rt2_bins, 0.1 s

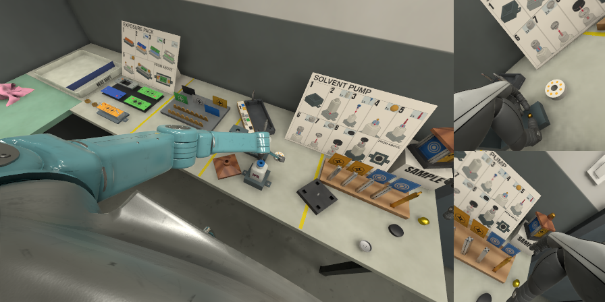R 553 -401 203, 0 0 -100, 98 -17 0, 96, tips 15 -12 123, 21 106 124, 4 106 125. L 578 126 14, 0 0 -100, -99 -17 0, 10, tips 17 -29 106, 18 -64 108, 6 -43 74. Base. Camera 96 36 678, 51 29 -81, 49 -87 0

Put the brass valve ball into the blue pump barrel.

0 128 128 128 128 128 128 0 128 128 128 128 128 128 128 128 128 128 128 129 128 128 128 228 128 128 128 127 128 128 128 128 128 128 128 128
